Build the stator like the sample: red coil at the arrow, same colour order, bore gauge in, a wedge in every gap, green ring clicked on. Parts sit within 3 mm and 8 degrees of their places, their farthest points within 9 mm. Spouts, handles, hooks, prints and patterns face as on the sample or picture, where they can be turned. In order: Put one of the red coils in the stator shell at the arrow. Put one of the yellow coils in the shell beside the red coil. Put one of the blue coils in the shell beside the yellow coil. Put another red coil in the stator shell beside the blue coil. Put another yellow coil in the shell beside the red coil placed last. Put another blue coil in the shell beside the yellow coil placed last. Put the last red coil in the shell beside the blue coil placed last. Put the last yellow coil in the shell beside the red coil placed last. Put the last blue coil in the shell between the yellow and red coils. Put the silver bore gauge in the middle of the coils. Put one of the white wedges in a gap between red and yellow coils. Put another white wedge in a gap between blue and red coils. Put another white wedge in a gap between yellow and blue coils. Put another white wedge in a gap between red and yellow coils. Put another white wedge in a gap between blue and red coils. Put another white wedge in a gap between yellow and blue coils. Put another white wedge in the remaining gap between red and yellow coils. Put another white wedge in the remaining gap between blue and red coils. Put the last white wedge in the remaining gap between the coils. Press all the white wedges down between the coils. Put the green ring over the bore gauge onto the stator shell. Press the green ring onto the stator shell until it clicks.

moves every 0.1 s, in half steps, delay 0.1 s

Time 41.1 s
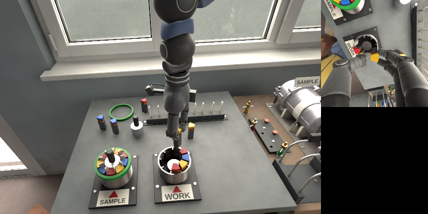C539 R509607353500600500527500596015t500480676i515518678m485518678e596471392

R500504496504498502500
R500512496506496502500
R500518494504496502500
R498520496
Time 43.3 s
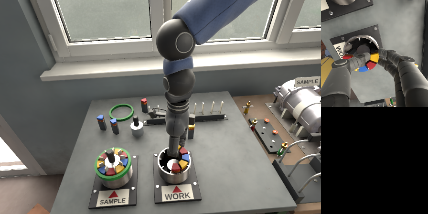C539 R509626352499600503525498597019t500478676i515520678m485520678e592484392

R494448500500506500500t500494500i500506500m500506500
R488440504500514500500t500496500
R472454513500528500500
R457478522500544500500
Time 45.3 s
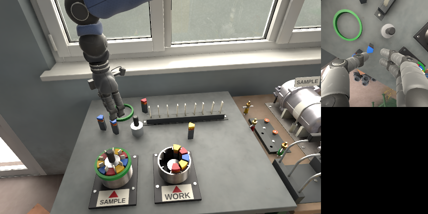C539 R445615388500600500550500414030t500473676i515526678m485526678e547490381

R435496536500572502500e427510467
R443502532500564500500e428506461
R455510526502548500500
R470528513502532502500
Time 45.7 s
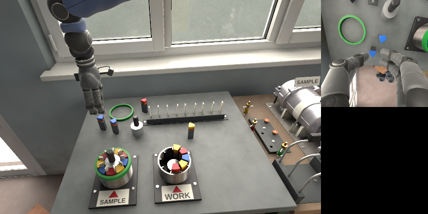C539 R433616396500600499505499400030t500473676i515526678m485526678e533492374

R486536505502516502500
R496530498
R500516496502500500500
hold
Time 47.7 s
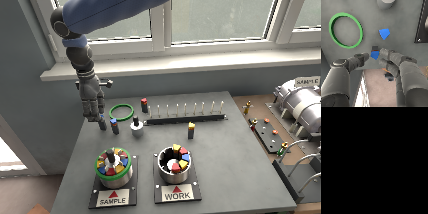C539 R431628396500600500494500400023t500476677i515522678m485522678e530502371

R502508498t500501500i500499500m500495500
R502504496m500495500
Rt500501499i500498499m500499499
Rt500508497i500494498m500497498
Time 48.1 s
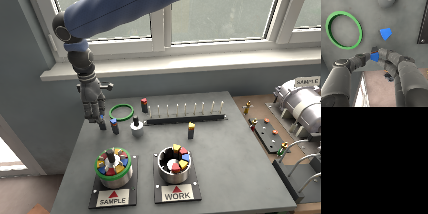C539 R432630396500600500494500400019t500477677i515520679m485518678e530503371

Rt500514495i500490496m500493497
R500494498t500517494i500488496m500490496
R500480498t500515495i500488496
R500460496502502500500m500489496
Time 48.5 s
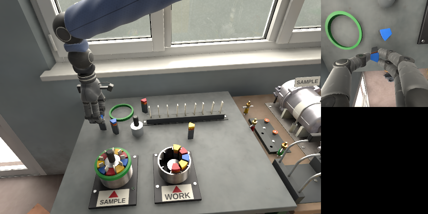C539 R432630396500600500494500400015t500480676i515519678m485518678e530502371

R504430494500506500500
R512406490500512500500e519434517
R527394481500528500500e531420527
R547404468500546500500
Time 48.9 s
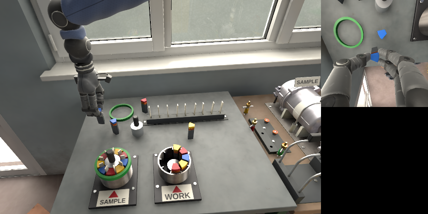C539 R433615395499600501487501401015t500480676i515519678m485518678e537489376

R562436458498562500500
R574466451498574498500
R578488447498580498500e567488526
R576496447498580500500e563492526
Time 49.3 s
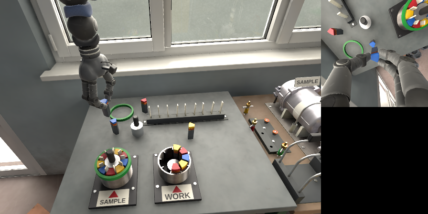C539 R448603386499600501442501418015t500480676i515519678m485518678e554485384

R578496447498580498500e569518521
R580498445496582498500e571536519
R578498447498580500500e571532517
R580502447498580500500e571530515
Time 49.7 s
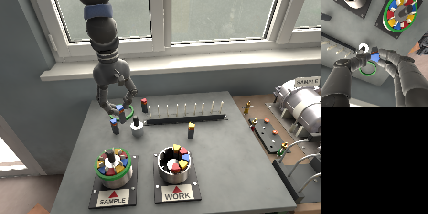C539 R462603377499600501409500459015t500480676i515519678m485518678e566487388

R576496449498578500500e564526512
R574494451498578498500e554492510
R574498449498576498500e548486508
R572496451500576498500e550472508
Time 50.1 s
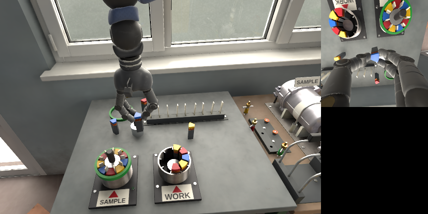C539 R482603365499600501403499524015t500480676i515519678m485518678e584489391

R572496451498576500500e542444508
R572496451498574500500e544452506
R561498460498562498500
R545504470498546498500
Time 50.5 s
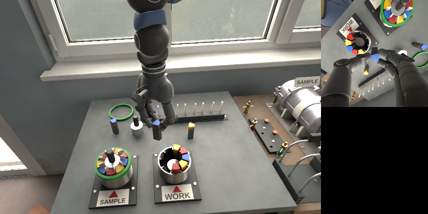C539 R498604355499600501430499572015t500480676i515519678m485518678e593482392

R525514483500528500500
R510522490500512500500
R502516494
hold
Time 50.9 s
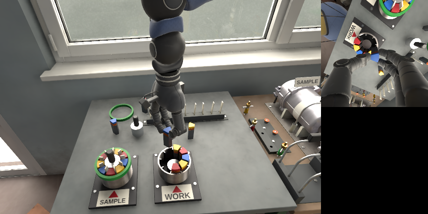C539 R503608352499600500444499583015t500480676i515519678m485518678e596486392

R500496498
hold
hold
R500498496500504500500
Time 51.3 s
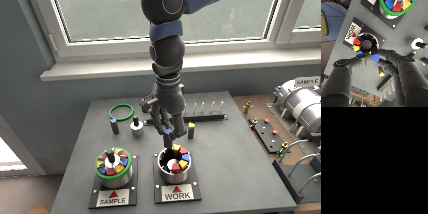C539 R503608352500600500444500583015t500480676i515519678m485518678e596486392

R500500496500508500500e514528499
R498502496502508502500e520554497
R498504496502508502500e530590493
R500504498500506502500e536612487
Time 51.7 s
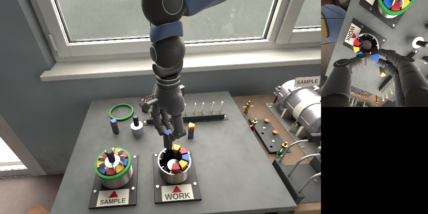C539 R502609352499600501448499586015t500480676i515519678m485518678e599498392

R504510502500506502500i500487495e529592485
R504518500e518554489
R500524496502504500500e508532494
R498530494e502528494
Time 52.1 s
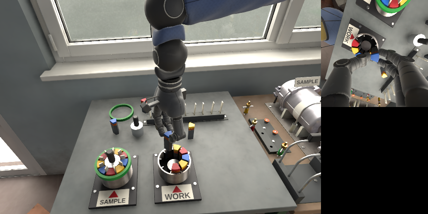C539 R503612352498600500452499587015t500480676i515519678m485518678e603510390

R498534494504502500500e496514496
R500536496e494490502
R500536498e492480504
R500536498e492480504
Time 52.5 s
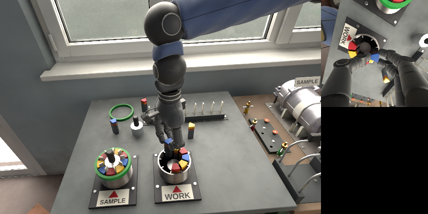C539 R503620352498600502453497588015t500480676i515519678m485518678e601512389

R500530496e492486502
R500520496e494486502
R500510498e500490502
hold
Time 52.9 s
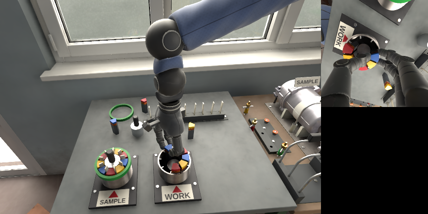C539 R503628352498600502453497588015t500480676i515518678m485518678e598508390

hold
R500500498t500508497i500492498m500494498
Rt500501500i500499500m500499500
R500498498t500499500i500501500m500501500
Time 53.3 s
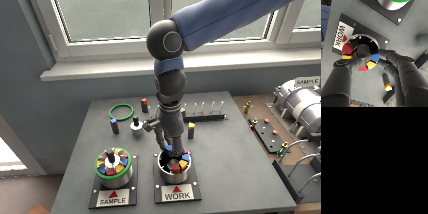C539 R503628352498600502453497588016t500480676i515518678m485518678e599508390

R500494498
R500482498t500499500i500502500m500502500e498476504
R498464498t500498500i500503500m500503500
R494446506t500495500i500505500m500506500
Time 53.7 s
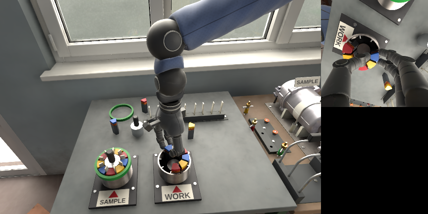C539 R503625352498600502453497588020t500478677i515520678m485520678e598504391

R491440522500498498500i500505500e504460506
R480458553e496452506
R467480581498496498500e492462504
R458492604498496500500e486484501
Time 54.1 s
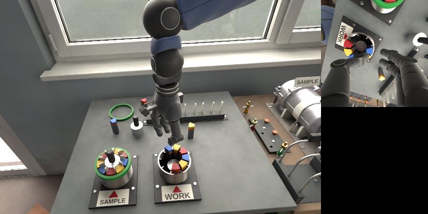C539 R500616361499600502452498588030t500473677i515525678m485525678e597495392

R454496618500496500500e484490501
R455496624500494500500e472494499
R453494624502494500500e464496497
R453494622502496500500e456494496
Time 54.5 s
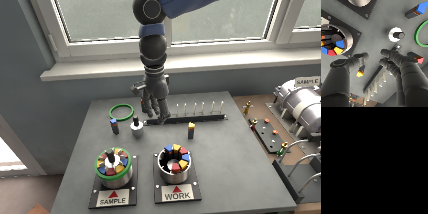C539 R491616383499600500449500586030t500473677i515526678m485525678e593493392

R455496622502496500500e446496494
R454496618502494500500e436498492
R458498610e434500488
R467512585504496500500
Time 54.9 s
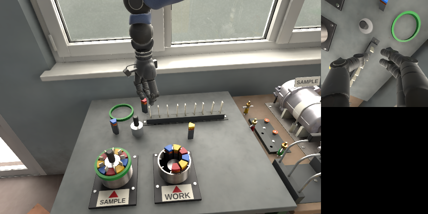C539 R480616413500600499445501584030t500473677i515526678m485525678e578491390

R476522559
R489538524
R496532506
R500518498
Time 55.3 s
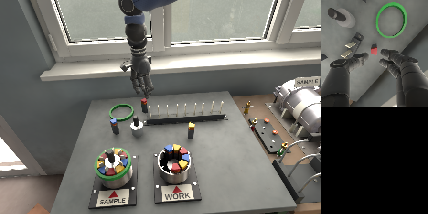C539 R476622424501600499444501583030t500473677i515526678m485525678e571495388

R502504496
hold
R500498496
hold
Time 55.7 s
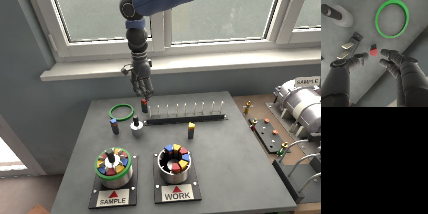C539 R476623424500600500444500583030t500473677i515526678m485525678e571496388

hold
R500500494500498500500
R500504490
R500512490500498500500
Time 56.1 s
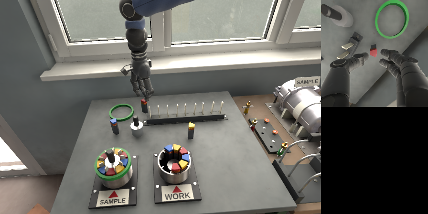C539 R476624424500600500444500583030t500473677i515526678m485525678e571496388

R500518494t500505500i500496500m500496500
R500522496t500506500i500495500m500495500
R500520498t500506500i500495500
R500514498t500506500i500495500m500495500
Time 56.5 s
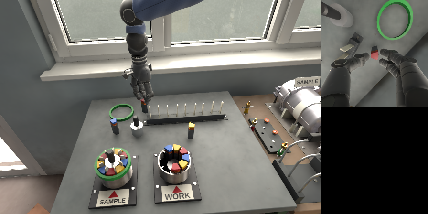C539 R476629423500600500443500582022t500477677i515522678m485522678e570500388

R500508498t500501500i500495500m500495500
R500502496i500499500m500499500
Rt500507497i500496498m500497498
Rt500513495i500493497m500494497
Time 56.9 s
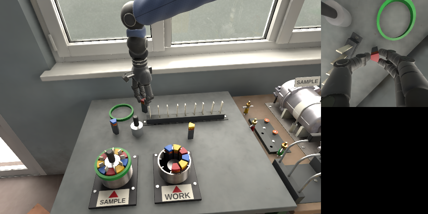C539 R476631423500600500443500582019t500478677i515520678m485519678e570501387

Rt500517493i500490496m500490496
R500494498t500515494i500489496
R500480498
R500460496e498480504
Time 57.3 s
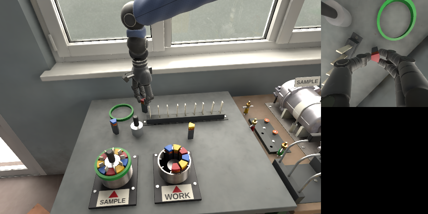C539 R476630423500600500443500582015t500481676i515519678m485519677e570500388

R502430488500498500500e508462508
R505404476500496500500e522446509
R514390447500490500500e536442513
R523396417498484500500e548440512
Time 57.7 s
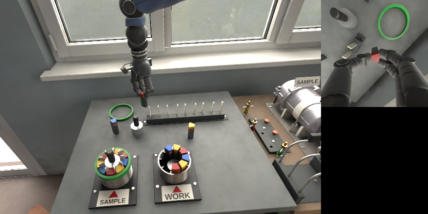C539 R477615420500600501441499581015t500481676i515519678m485519677e577488390

R530424393498480500500
R533452375498476498500e534442505
R535480367498476498500e526456503
R535490365498474498500e522488501
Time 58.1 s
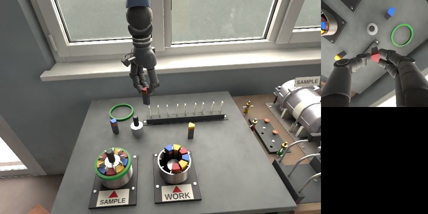C539 R484601396499600501429499570015t500481676i515519678m485519677e587476392

R539500366498474498500e520504501
R537500367498474498500e512502502
R535498369496476498500e504508500
R533500373496476498500e498506500
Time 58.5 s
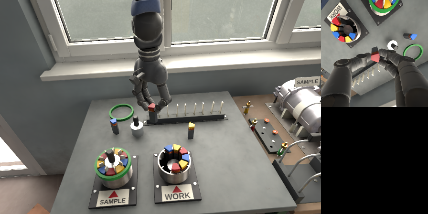C539 R492601368499600501417499556015t500481676i515519678m485519677e590476392

R528510395498480498500
R519518423498486498500
R510532454498492498500
R503532482
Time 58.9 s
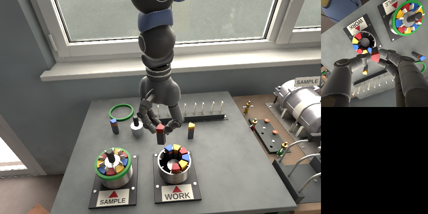C539 R498604348500600501410500544015t500481676i515519678m485519677e588480392

R502518494
hold
hold
hold
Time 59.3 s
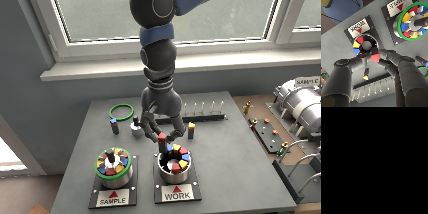C539 R498608348500600500410500544015t500481676i515519678m485519677e588482392

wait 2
R498496498
hold
R498496496
hold
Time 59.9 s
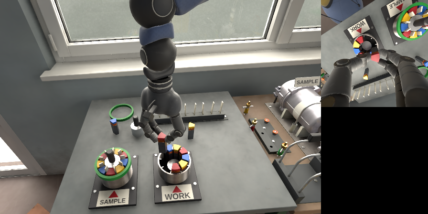C539 R498608347500600500410500544015t500481676i515519678m485519677e587482392

hold
hold
R502502498502500504500
R504510496502502506500
R504516496502502504500
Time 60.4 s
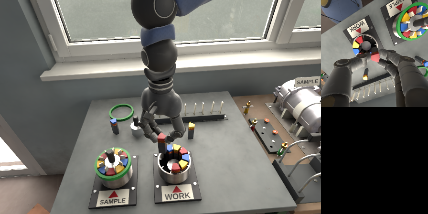C539 R498609347498600501410498545015t500481676i515519678m485519677e589484392

R502520496e504516500
R500526496e500514500
R500532496
R500536498
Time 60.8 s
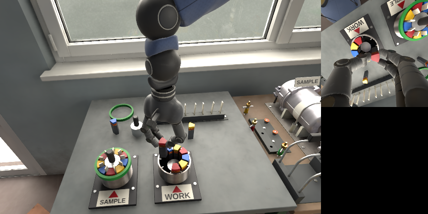C539 R499616347498600501411497545015t500481676i515519678m485519677e588487392

R498538498
R500538498
R500538496
R500530498
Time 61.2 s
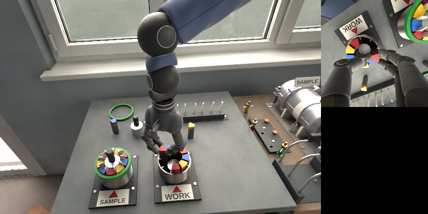C539 R498625347497600501411497545015t500481676i515519678m485519677e588494391

R500520496e498512498
R500506498
hold
hold
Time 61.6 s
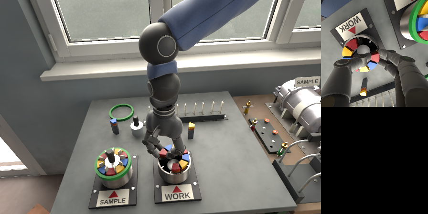C539 R498628347497600501411497545015t500481676i515519677m485519677e587495391

Rt500507497i500494498m500495498
Rt500499500i500499500m500499500
Rt500499500i500501500m500502500
R500494496m500501500
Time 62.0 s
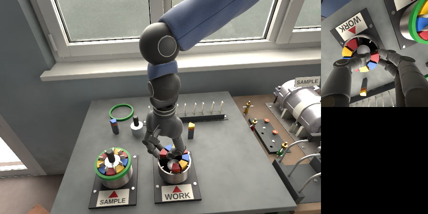C539 R498628347497600501411497545018t500479677i515519677m485520677e587495391

R500482496t500500499i500503500m500502500
R500468498t500498500i500503500m500503500
R504454506500498500500t500494500i500505500m500505500
R515452515500496500500m500504500
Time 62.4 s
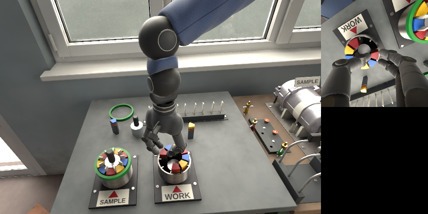C539 R499622348497600501410497544023t500477676i515523678m485523678e589492392

R531468537500494498500
R548488560500490498500e564478504
R567498582498486498500e584480501
R576496593498482498500e598482500
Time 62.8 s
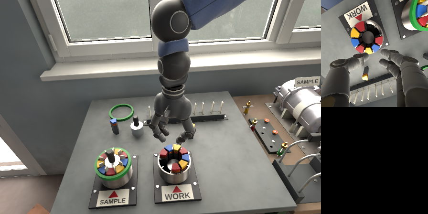C539 R509618361498600501407498537030t500473677i515526678m485525678e603486393

R575496591500482498500e594486495
R569498581500484498500e578490495
R550502564500490498500
R535516539500494498500
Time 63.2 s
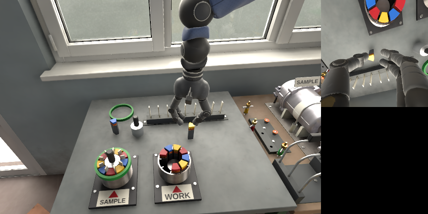C539 R524619379499600500404499526030t500473677i515526678m485525678e620484392

R515518519502496498500
R504526504
R500516498
hold
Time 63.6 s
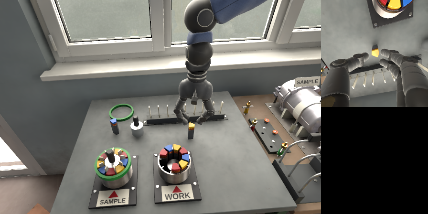C539 R526624382500600500403500525030t500473677i515526678m485525678e621486391

hold
hold
R496500496500498500500
R494504494500496500500
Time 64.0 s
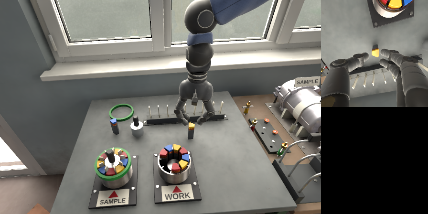C539 R526624382500600500403500524030t500473677i515526678m485525678e621486391

R496510494500496500500
R498514496t500504500i500497500m500497500
R500518498t500505500i500496500m500496500
R500520498
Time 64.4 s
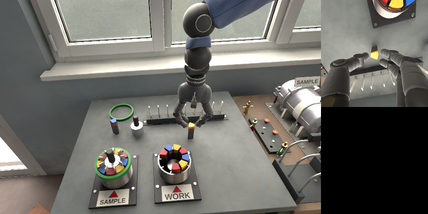C539 R525627381500600500403500522025t500476676i515524678m485524678e620488392

R500514496t500505500i500496500m500496500
R498508496t500505500i500496500m500496500
Rt500505500i500496500m500496500
Rt500501500i500501500m500501500
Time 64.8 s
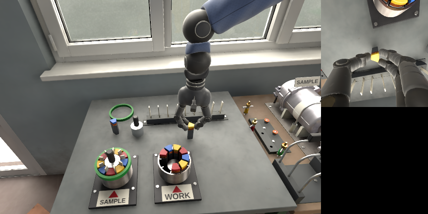C539 R525630381500600500403500522018t500480677i515520678m485520678e619490391

Rt500505498i500497499m500497499
Rt500511495i500492497m500492497
R500496498t500514494i500488496m500489496
R500484498i500489496
R498466494500498500500t500513495m500489497
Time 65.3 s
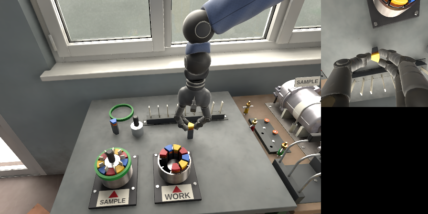C539 R525629381500600500403500522016t500481676i515520678m485520677e620490391

R487436482500494500500
R477410465500488500500
R458402440500482500500m500489496
R443408418500474498500e436444504
